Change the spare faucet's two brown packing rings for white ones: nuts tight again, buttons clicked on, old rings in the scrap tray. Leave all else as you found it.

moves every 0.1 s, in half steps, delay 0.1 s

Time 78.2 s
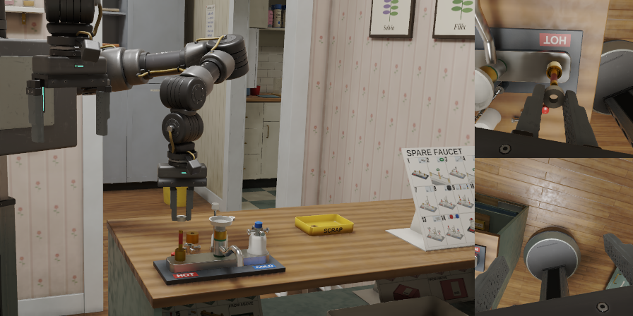C511 R433543492500600501435501424110e371470505 L470606590500600500402500482023e493511640

L500524498
L500522500
L500516502
L500514500
L500512500
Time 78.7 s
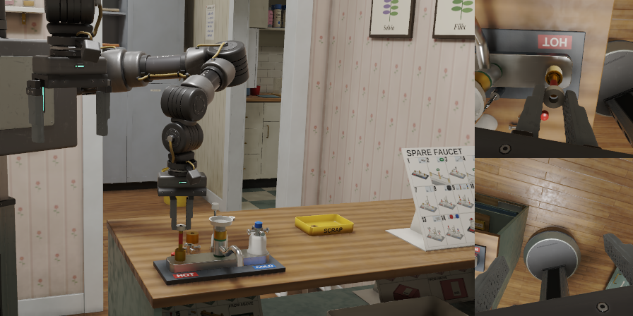C511 R433543492500600501435501424110e371470505 L470612590500600500402500482023e493515639

L500512500
hold
hold
hold
L498512500
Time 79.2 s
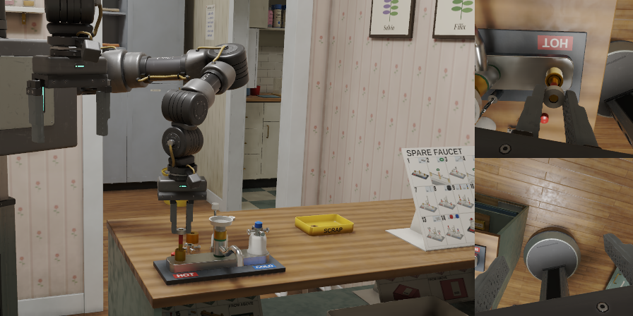C511 R433543492500600501435501424110e371470505 L470614590500600500402500482023e493517638

L498526502
L500538502
L500540500
L500532500
L500522500
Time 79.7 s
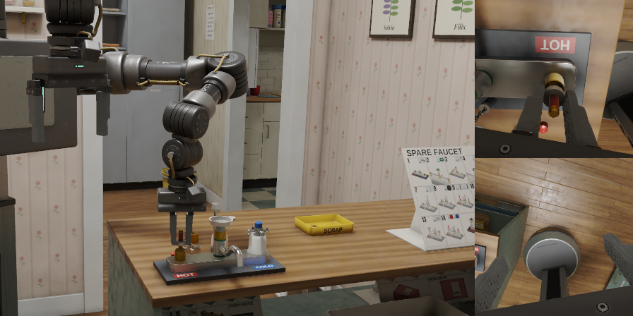C511 R433543492500600501435501424110e371470505 L470622590500600500402500482023e494523637

L500514500
L498508500500500500515
hold
hold
hold
